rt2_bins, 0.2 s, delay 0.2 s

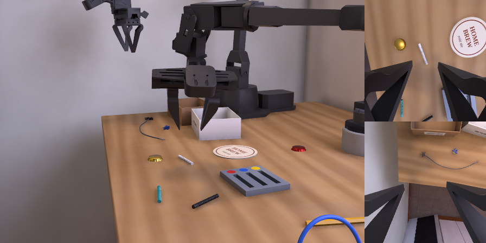R 395 -471 212, -1 -1 -100, -7 100 -1, 66. L 368 -65 79, -1 -24 -97, -96 27 -6, 40. Camera 620 605 250, -32 -92 -22, -94 34 -2

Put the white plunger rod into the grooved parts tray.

0 128 128 128 128 128 128 0 128 124 119 122 128 158 100
